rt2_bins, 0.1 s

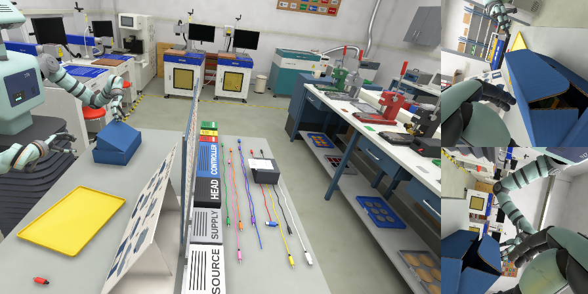R 373 -198 993, 70 56 -45, -41 82 39, 44, tips 12 9 105, 17 65 105, 4 66 106. L 471 97 996, 41 -16 -90, 4 99 -16, 76, tips 12 5 104, 18 -84 105, 4 -84 105. Base. Camera 921 -1039 1538, 7 86 -51, 99 -2 11

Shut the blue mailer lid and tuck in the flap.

0 130 134 124 129 124 141 153 128 130 128 128 125 128 128 125 128 129 128 127 128 128 128 13 128 128 128 128 128 128 128 128 128 128 128 128
